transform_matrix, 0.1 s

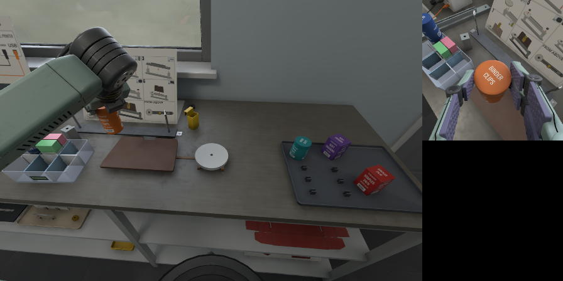R 661 289 233, 53 51 -68, 69 -72 0, 51. Base. Head 0 44. Camera 238 0 509, 72 0 -69, 0 -100 0
matrix: 0.489 0.691 0.532 0.661 0.469 -0.723 0.507 0.289 0.735 0.001 -0.678 0.233; gripper: 0.051
base: 0.000 0.000 0.000
head: 0.001 0.766

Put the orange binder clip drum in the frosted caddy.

matrix: 0.440 0.751 0.492 0.663 0.503 -0.660 0.558 0.346 0.744 0.002 -0.668 0.235; gripper: 0.038
